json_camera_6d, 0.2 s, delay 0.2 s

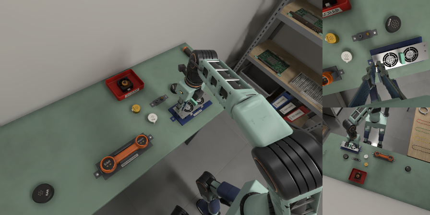R 85 0 784, -15 51 85, 76 -48 43, 8. Base. Camera 722, 15 -52 -84
{"arm": {"position": [0.085, 0.000, 0.784], "rotation": [-0.626, -0.713, 0.316, 0.765, -0.482, 0.428], "gripper": 0.008}, "base": [0.000, 0.000, 0.000]}

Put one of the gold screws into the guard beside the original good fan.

{"arm": {"position": [0.084, 0.004, 0.790], "rotation": [-0.626, -0.713, 0.316, 0.765, -0.482, 0.428], "gripper": 0.000}, "base": [0.000, 0.000, 0.000]}
